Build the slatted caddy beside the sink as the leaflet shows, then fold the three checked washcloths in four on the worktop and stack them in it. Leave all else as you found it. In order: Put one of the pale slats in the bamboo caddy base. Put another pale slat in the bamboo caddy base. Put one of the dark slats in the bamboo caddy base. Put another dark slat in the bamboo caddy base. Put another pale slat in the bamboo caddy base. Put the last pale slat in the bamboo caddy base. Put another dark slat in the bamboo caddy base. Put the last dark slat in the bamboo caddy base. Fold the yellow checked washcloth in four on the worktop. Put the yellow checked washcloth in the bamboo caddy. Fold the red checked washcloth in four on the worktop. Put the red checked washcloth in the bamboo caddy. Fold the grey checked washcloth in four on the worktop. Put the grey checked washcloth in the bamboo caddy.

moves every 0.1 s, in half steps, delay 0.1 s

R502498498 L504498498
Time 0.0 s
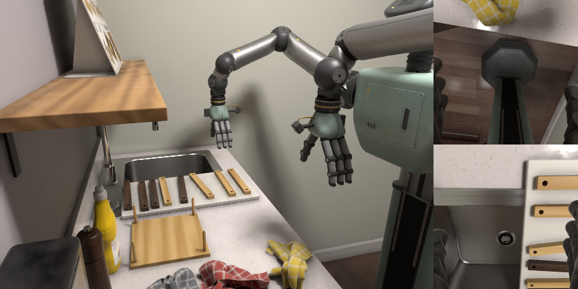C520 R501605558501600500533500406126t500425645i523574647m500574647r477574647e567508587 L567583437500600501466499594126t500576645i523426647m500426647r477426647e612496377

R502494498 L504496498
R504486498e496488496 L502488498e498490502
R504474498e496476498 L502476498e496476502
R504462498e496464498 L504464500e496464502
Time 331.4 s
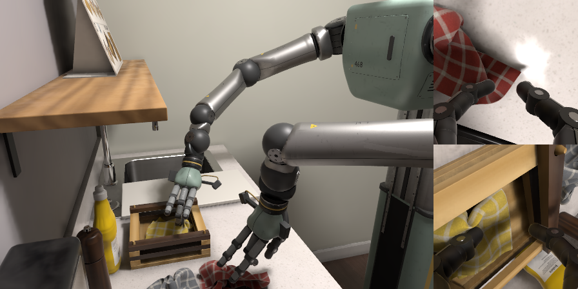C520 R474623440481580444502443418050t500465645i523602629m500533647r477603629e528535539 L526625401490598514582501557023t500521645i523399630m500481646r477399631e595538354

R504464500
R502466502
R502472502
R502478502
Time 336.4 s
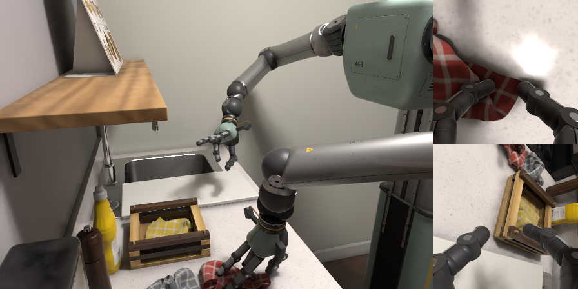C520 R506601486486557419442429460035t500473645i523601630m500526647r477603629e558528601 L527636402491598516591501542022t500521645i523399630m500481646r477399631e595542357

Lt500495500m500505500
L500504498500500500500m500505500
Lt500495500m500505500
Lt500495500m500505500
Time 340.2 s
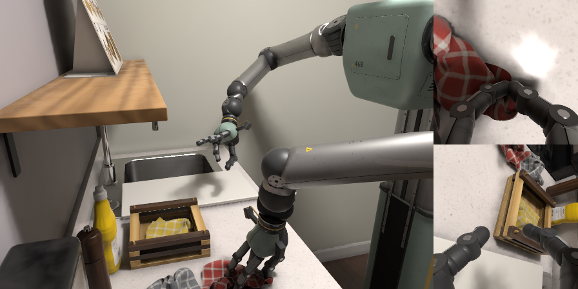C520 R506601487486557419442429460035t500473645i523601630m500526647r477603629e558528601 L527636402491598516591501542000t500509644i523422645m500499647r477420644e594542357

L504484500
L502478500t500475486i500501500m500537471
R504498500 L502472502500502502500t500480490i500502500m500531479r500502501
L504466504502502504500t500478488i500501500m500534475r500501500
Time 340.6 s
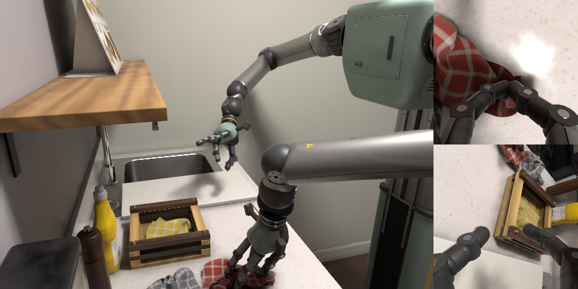C520 R506601486486557419442429460035t500473645i523601630m500526647r477603629e558528601 L527633402492598516591501542000t500509644i523423645m500499647r477422645e595541356

L505458508503502506500t500475486m500537471e507480485
L505452512505504508500t500474485i500499500m500539469
L505446512505506512500
L505444514507506513500
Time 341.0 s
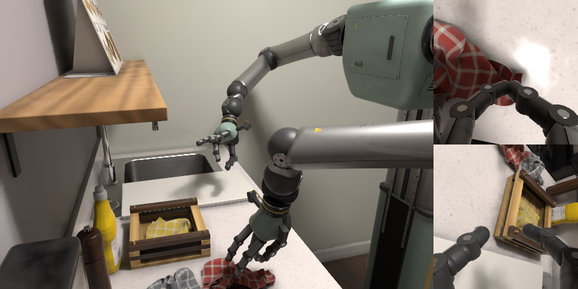C520 R506601486486557419442429460035t500473645i523601630m500526647r477603629e558528601 L527625404487598518592505540000t500509644i523423645m500499647r477423645e597538353

L505442514507504513500
L505442514507504513500t500479488m500530477r500499500
L503442514507506513500t500483490i500504502m500525481r500504502
L505442516507506513500t500488493i500507503m500518487r500507503
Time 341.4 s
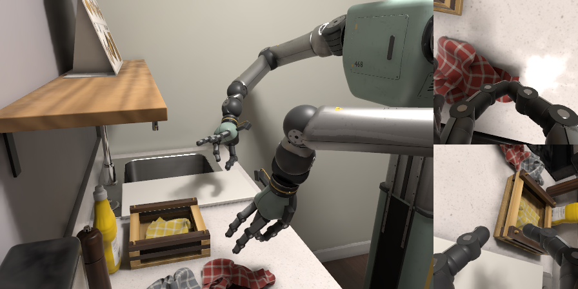C520 R506601486486557419442429460035t500473645i523601630m500526647r477603629e558528601 L527611407477595523592513536000t500509644i523423645m500498647r477422645e603533347

L505442516505506512500t500492495i500507503m500513491r500507503
L507444517505506512500t500499498i500506502m500503497r500507503
L506444519507506513500t500502499i500497499m500500499r500497499
L506444521507508513500i500489495r500489495
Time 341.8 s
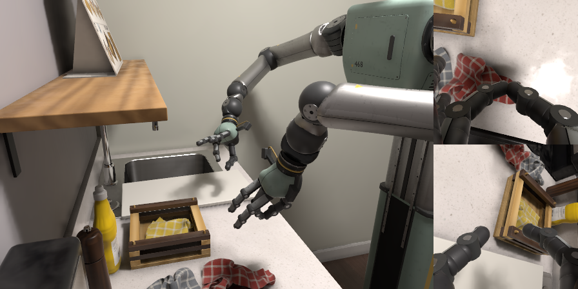C520 R506601486486557419442429460035t500473645i523601630m500526647r477603629e558528601 L528599411470591528592521533000t500510643i523430648m500496646r477430649e608530344

L508444523507508513500i500485493r500485493
L510448525507508513500t500498499i500486493m500505498r500486493e513482489
L510448525509510513500t500506502i500477485m500496502r500477484
L510448525509510511500t500503502i500481487m500496502
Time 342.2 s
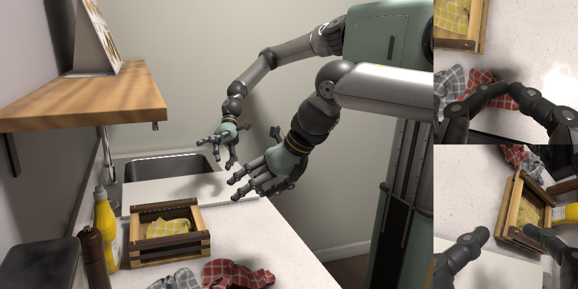C520 R506601486486557419442429460035t500473645i523601630m500526647r477603629e558528601 L529588415463587533592527529000t500511643i523416642m500496645r477416642e610527342

L510446525507508511500
L508446527507508513500m500499500
L510448525507510513500t500498500m500501500r500498499
L510446525507510513500
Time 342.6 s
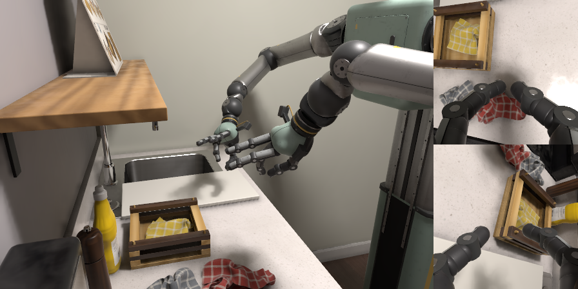C520 R506601486486557419442429460035t500473645i523601630m500526647r477603629e558528601 L530577421458581541591534525004t500515645i523398630m500493647r477398629e613524341

L510446525507508513500t500497500m500502500
L510448525507508513500t500497500
L510450525507510513500t500497500
L508454521507508511500t500497500
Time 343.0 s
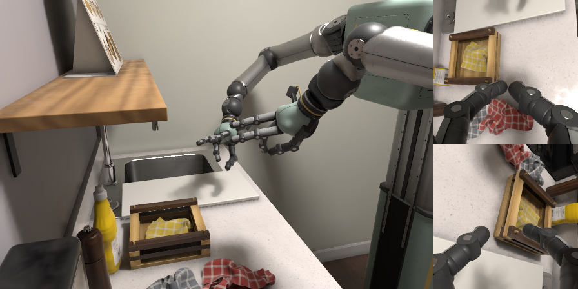C520 R506601486486557419442429460035t500473645i523601630m500526647r477603629e558528601 L532565427454575547589542521000t500512644i523398630m500494647r477397629e615522340

L507464517505506508500t500497500
L505474512503504506500t500496500m500502499
L505484508t500496500
L504492504502502502500t500490496i500501501m500518491r500503502
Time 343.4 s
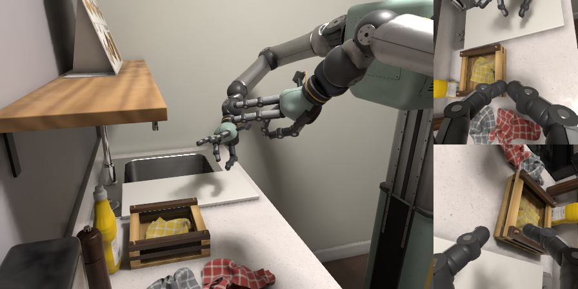C520 R506601486486557419442429460035t500473645i523601630m500526647r477603629e558528601 L533557431451570552586547518000t500509645i523398630m500494647r477398629e616521339

L502498500t500492496i500508506m500516492r500506505
Lt500498499i500508507m500506498r500506505
Lt500499499m500505498r500506505
Li500505504r500506505
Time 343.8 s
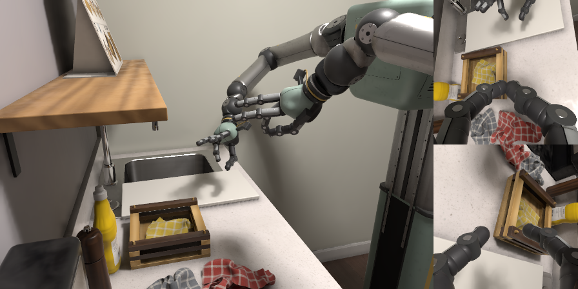C520 R506601486486557419442429460035t500473645i523601630m500526647r477603629e558528601 L533556431451569553586548517000t500508645i523404635m500495647r477402633e617521339

Li500502501r500506504
L502504498498498498500t500502499i500499499m500500498r500502501
L503512494498498496500t500511500i500494495m500489500r500495496
L501526488497496494500t500518500i500491492m500480500r500489492
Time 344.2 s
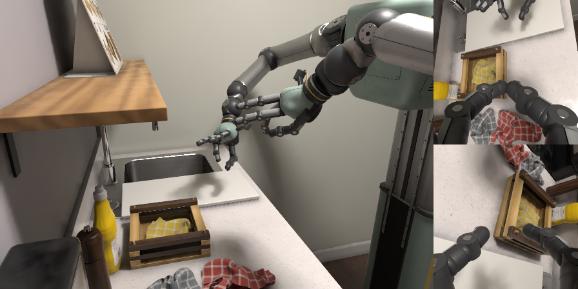C520 R506601486486557419442429460035t500473645i523601630m500526647r477603629e558528601 L533557431451570552586547518000t500510645i523407637m500495647r477409638e616521339

L500538482495494490500t500517500i500492493m500480500r500490492e492502503
L498550478491492487500t500511500m500487500
L496556474489490487500
L496562474489490485500t500502500m500498500
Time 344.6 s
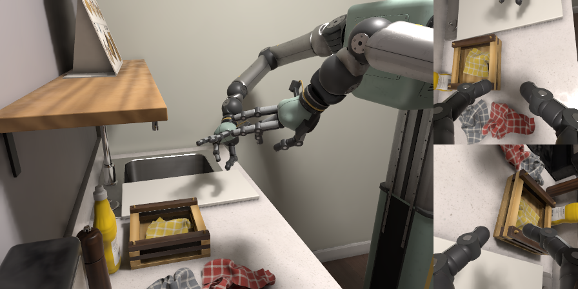C520 R506601486486557419442429460035t500473645i523601630m500526647r477603629e558528601 L532567426455576547589541520034t500527645i523398629m500475647r477398630e614522340

L496562472491488483500
L498562472491488483500
L496562472489490485500
L496562472489490485500
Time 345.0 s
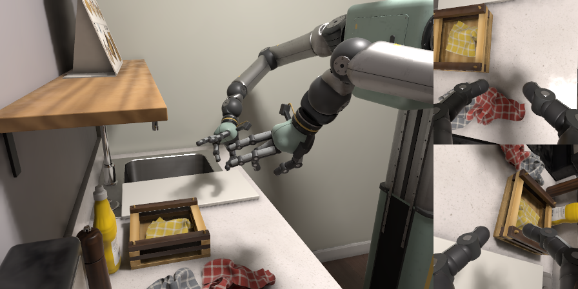C520 R506601486486557419442429460035t500473645i523601630m500526647r477603629e558528601 L531579421461583539592532525036t500528645i523398629m500474647r477397629e612525341

L496562472489490485500
L496562472489490485500
L496562474489490485500
L498558476491490485500e473510516
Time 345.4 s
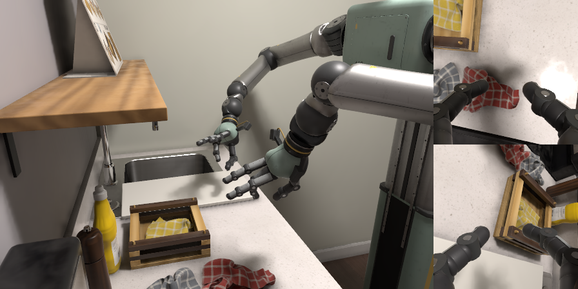C520 R506601486486557419442429460035t500473645i523601630m500526647r477603629e558528601 L530593414468590530593523529036t500528645i523398629m500474647r477397629e607529344

L498554478491492487500
L498550482491496487500
L499546486493498487500
L499542490495498490500
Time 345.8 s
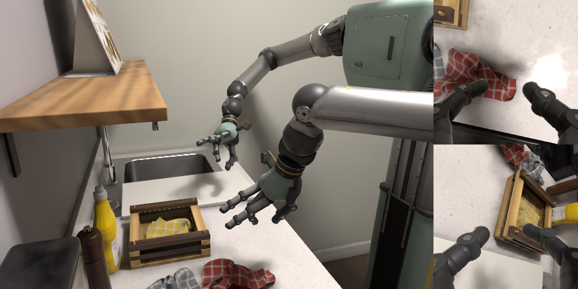C520 R506601486486557419442429460035t500473645i523601630m500526647r477603629e558528601 L529606410477595523593515533036t500528645i523398629m500474647r477397629e602531347

L501542490495498490500
L501544490495500490500
L499544490495500490500
L499538492495498490500
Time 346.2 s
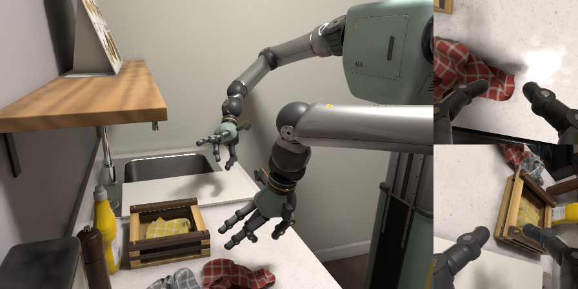C520 R506601486486557419442429460035t500473645i523601630m500526647r477603629e558528601 L529616407485597519594508534036t500528645i523398629m500474647r477397629e598535351

L499532494495498492500
L501524494497500494500
L502514496
L502506498
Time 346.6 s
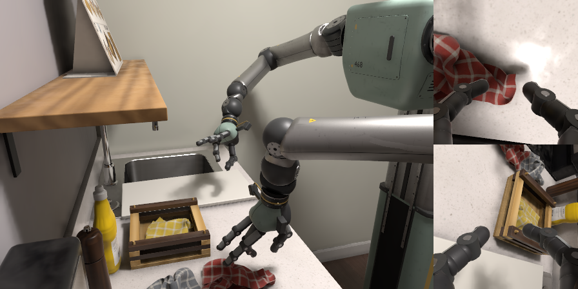C520 R506601486486557419442429460035t500473645i523601630m500526647r477603629e558528601 L528624406492598516594502534036t500528645i523398629m500474647r477397629e594537355

hold
hold
hold
L502500498t500498500m500503500
L502504498498502500500t500495500m500505500
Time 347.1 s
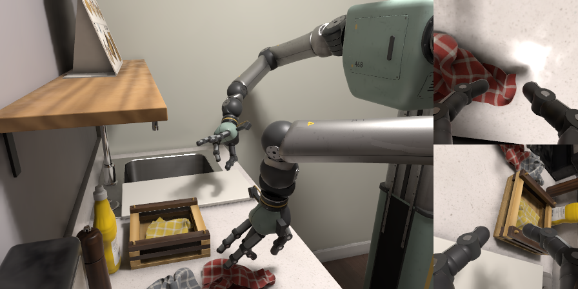C520 R506601486486557419442429460035t500473645i523601630m500526647r477603629e558528601 L528625406492598516594502534036t500528645i523398629m500474647r477397629e594538355

L502508496498504500500
L500510496498506500500t500495500m500505500
L501514492498506502500t500498500m500501500
L499516492496508502500t500493498i500502502m500511497r500502502
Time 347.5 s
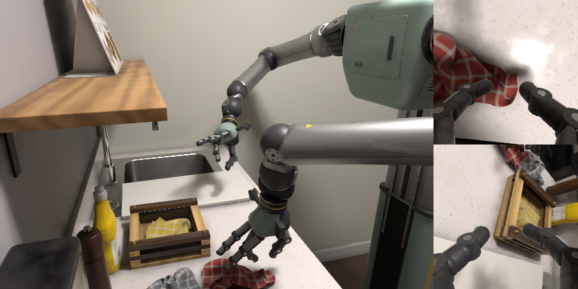C520 R506601486486557419442429460035t500473645i523601630m500526647r477603629e558528601 L528626405493599515595502531027t500523645i523398629m500479647r477397629e593538356

L501518492496508502500t500499500i500499500m500501500r500500501
L501518494496508502500t500498499i500500501m500504499
L503518494t500491497i500504503m500513495r500503503
L500516498500504502500t500501500i500501500m500500501r500500499
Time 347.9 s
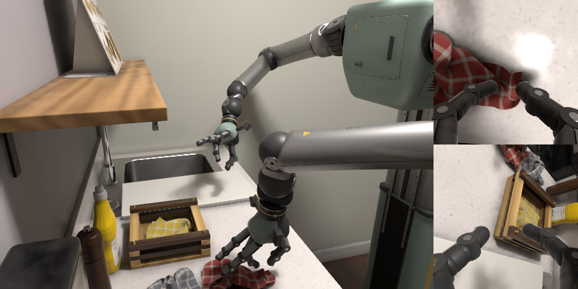C520 R506601486486557419442429460035t500473645i523601630m500526647r477603629e558528601 L528630403493599513597504526019t500520644i523397629m500483646r477397629e593539357

L502514500t500502501i500498498m500495502
L502514500t500504502i500498498r500497497
L502512500i500498498r500498498
L502510500i500497498
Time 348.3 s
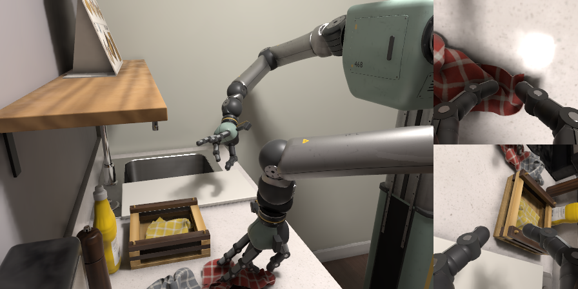C520 R506601486486557419442429460035t500473645i523601630m500526647r477603629e558528601 L527634403493599513597504524018t500520644i523401633m500484646r477401632e593541357

L502508500i500495495
L502508500i500496496
Li500497497r500497498
L502504498
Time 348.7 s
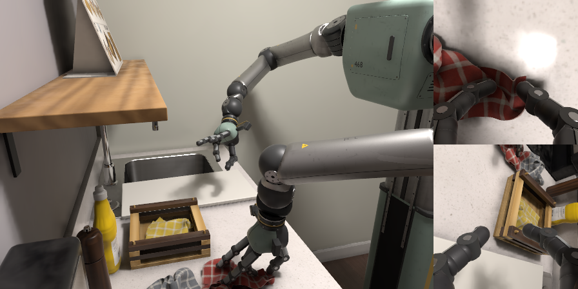C520 R506601486486557419442429460035t500473645i523601630m500526647r477603629e558528601 L527636403492599513597504524020t500520645i523399631m500482646r477402633e593542358

L502506498r500496496
hold
Lt500500501
hold
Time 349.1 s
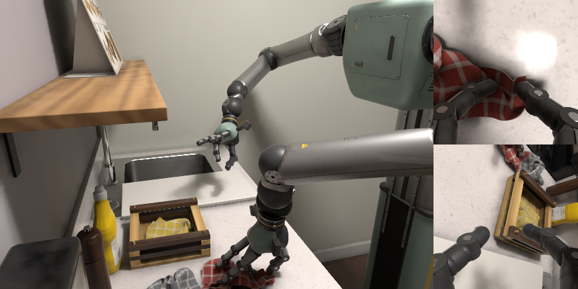C520 R506601487486557419442429460035t500473645i523601630m500526647r477603629e558528601 L527636403493599513597504524020t500520644i523398629m500482646r477398630e592542358

hold
L502504498498500500500t500499500m500501500
Lt500496500m500504500
L502506498500500500500
Lt500496500m500504500
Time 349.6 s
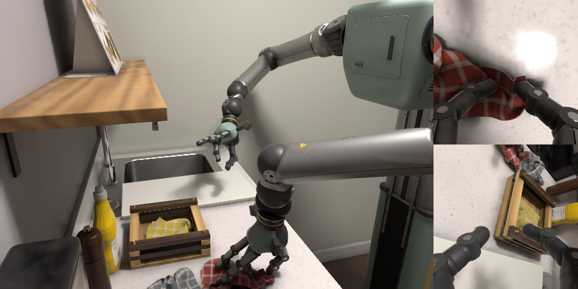C520 R506601487486557419442429460035t500473645i523601630m500526647r477603629e558528601 L527636403493599512597504524018t500520645i523398629m500483646r477397629e592542359

L504504498500500500500t500496500m500505500
hold
Lt500497501m500505500
Lt500497501m500504500
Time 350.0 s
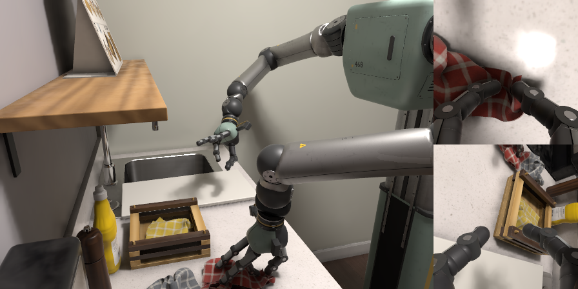C520 R506601486486557419442429460035t500473645i523601630m500526647r477603629e558528601 L527636403494599512597503524009t500515644i523398629m500488646r477397629e592542359

Lt500497500m500504500
Lt500496500m500505500
Lt500496500m500505500
Lt500496500m500505500
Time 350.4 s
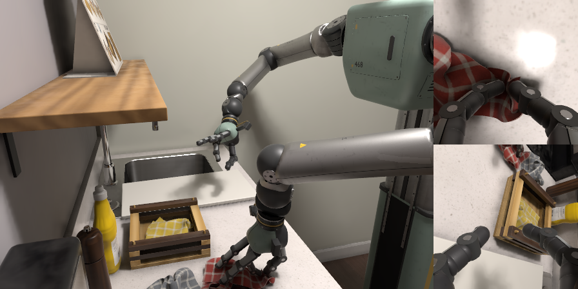C520 R506601487486557419442429460035t500473645i523601630m500526647r477603629e558528601 L527636403494599512597503524002t500512645i523398629m500492647r477397629e592542359

Lt500499500m500502499
Lt500489495i500502502m500518491r500503503
Lt500479489i500505504m500532480r500505504
Lt500472484i500506505m500540471r500506505
Lt500473484i500506505r500506505
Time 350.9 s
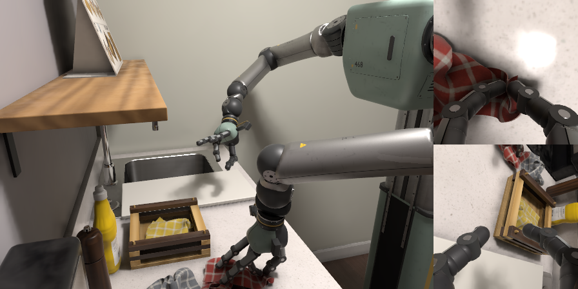C520 R506601487486557419442429460035t500473645i523601630m500526647r477603629e558528601 L527636403494599512597503524000t500511645i523400631m500493647r477400631e592542359

Li500506505r500506505
Li500507505r500507505
Li500507504r500507505
Li500507504r500507504
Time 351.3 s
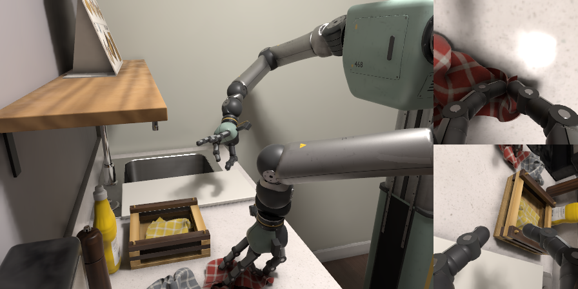C520 R506601487486557419442429460035t500473645i523601630m500526647r477603629e558528601 L527636403494599512597503524000t500511645i523407637m500494646r477406636e592542359

Li500507504r500507504
Li500507504r500507504
Li500507504r500507504
Li500507503r500507504
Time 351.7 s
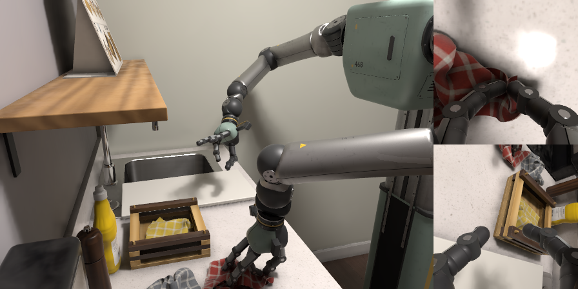C520 R506601486486557419442429460035t500473645i523601630m500526647r477603629e558528601 L527636403493599512597503524000t500511645i523417642m500494646r477415641e592542359

hold
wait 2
L504502498
L504500498
L504496498e494492499
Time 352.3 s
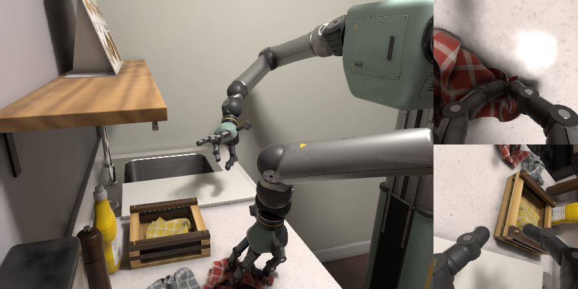C520 R506601486486557419442429460035t500473645i523601630m500526647r477603629e558528601 L527636403493599512597504524000t500511645i523422645m500494646r477419644e592542358

L504490500
L504486500
L506484501
L506484501
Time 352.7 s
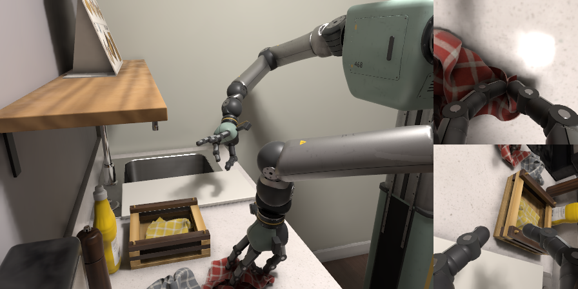C520 R506601486486557419442429460035t500473645i523601630m500526647r477603629e558528601 L527635403494599512597503524000t500511645i523422645m500494646r477420645e592540358

L504482502
L504480502
L506478505
L506478505
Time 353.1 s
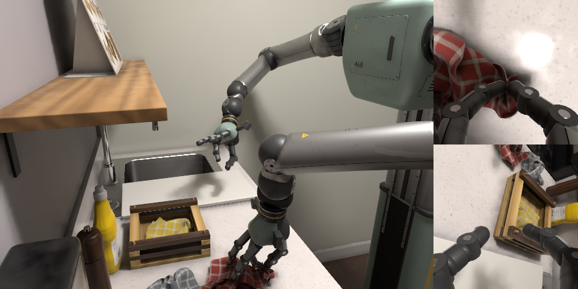C520 R506601486486557419442429460035t500473645i523601630m500526647r477603629e558528601 L528630404494599512597503524000t500511645i523422645m500494646r477420645e592538357

L506478503
L506484503
L504490502e492486499
hold
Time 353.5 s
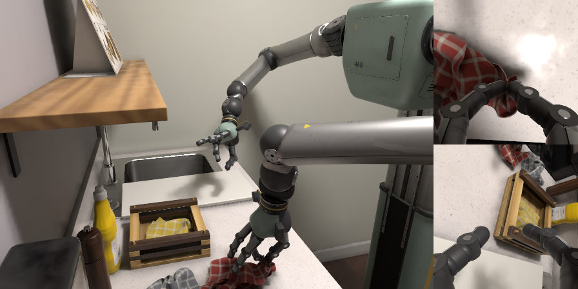C520 R506601486486557419442429460035t500473645i523601630m500526647r477603629e558528601 L529627405493599512597503524000t500511645i523422645m500494646r477420645e592536356

hold
hold
L504498500
hold
L504492500502500500500
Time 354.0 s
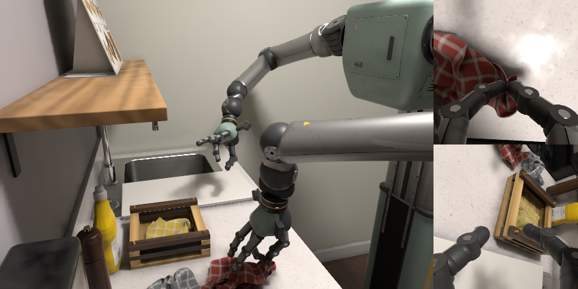C520 R506601486486557419442429460035t500473645i523601630m500526647r477603629e558528601 L529626405494599512597503524000t500511645i523422645m500494646r477420645e592536356

L502484502504500502500
L502474504505500507500
L503466508505500508500
L505456508507500511500
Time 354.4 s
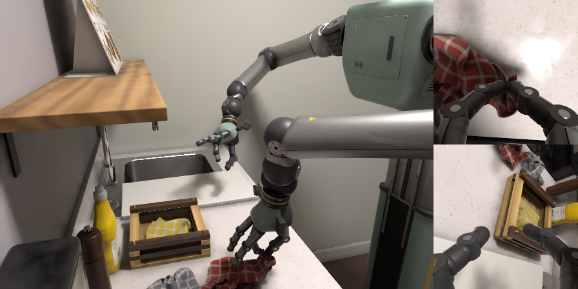C520 R506601486486557419442429460035t500473645i523601630m500526647r477603629e558528601 L529622406491598515597506524000t500511645i523422645m500494646r477420645e593535354

L503450510511500511500
L503448510511500511500
L503448512511500511500
L503448512511500511500
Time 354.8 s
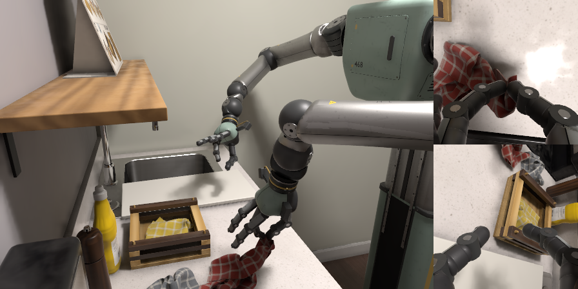C520 R506601486486557419442429460035t500473645i523601630m500526647r477603629e558528601 L529610408481596523596513525000t500511645i523422645m500494646r477421645e600531348

L503448510511500513500
L505448512511500513500
L505448514509500511500
L505450516509502511500
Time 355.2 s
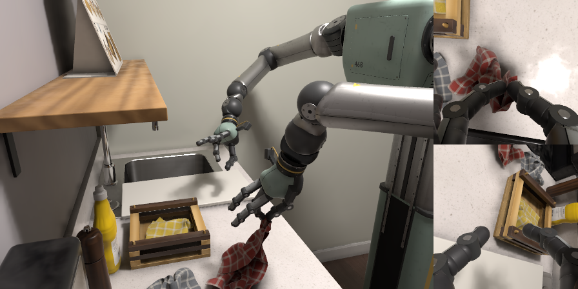C520 R506601486486557419442429460035t500473645i523601630m500526647r477603629e558528601 L529601411474592529595519526000t500511645i523422645m500494646r477421645e605529345

L504450518509504511500
L506452521509504511500e515482489
L508452521507506511500
L508452523507506511500
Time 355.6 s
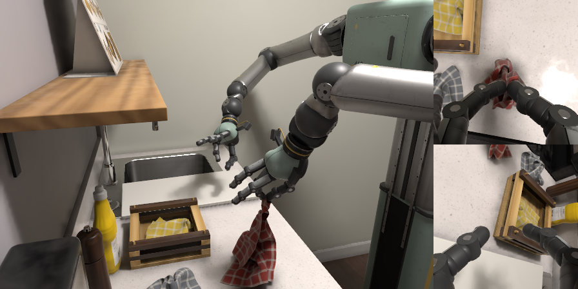C520 R506601486486557419442429460035t500473645i523601630m500526647r477603629e558528601 L529590415467588535594525525000t500510645i523422645m500494646r477421645e609526343

L508450523507506513500
L506452523507506513500
L506452523507506511500
L508452521507504511500
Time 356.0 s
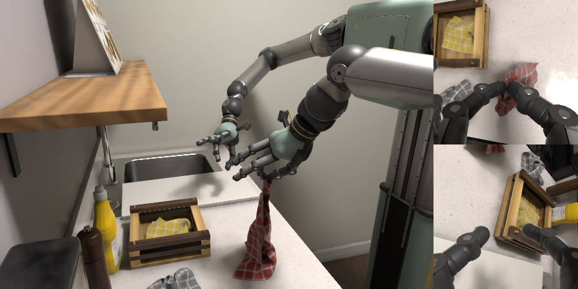C520 R506601486486557419442429460035t500473645i523601630m500526647r477603629e558528601 L530580420461583541592532522000t500510645i523422645m500494646r477421645e612523341

L508452523507506511500
L508452523507506511500
L506450523507506511500
L508452523507506511500
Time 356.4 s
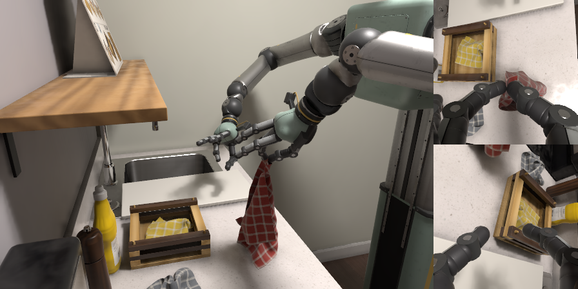C520 R506601486486557419442429460035t500473645i523601630m500526647r477603629e558528601 L531569425457577546590539520000t500510645i523422645m500494646r477421645e614521340

L506452521507506511500
L506458519505504510500
L507464517505504508500
L505474512505504507500
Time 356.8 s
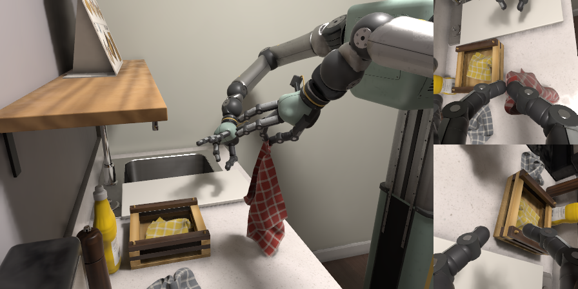C520 R506601486486557419442429460035t500473645i523601630m500526647r477603629e558528601 L532559429453572551588545518000t500510645i523422645m500494646r477421645e616519339

L503482508
L504490504
L502496502500500502500
hold
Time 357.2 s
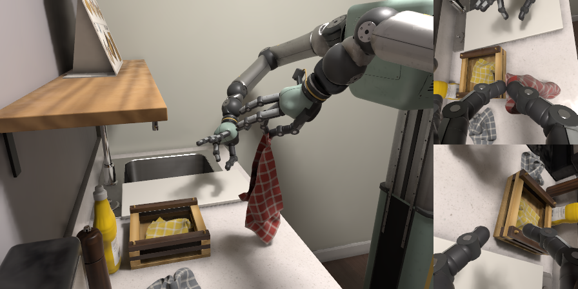C520 R506601486486557419442429460035t500473645i523601630m500526647r477603629e558528601 L532556431452570553587546518000t500510645i523422645m500494646r477421645e616519339

hold
hold
hold
L504500498
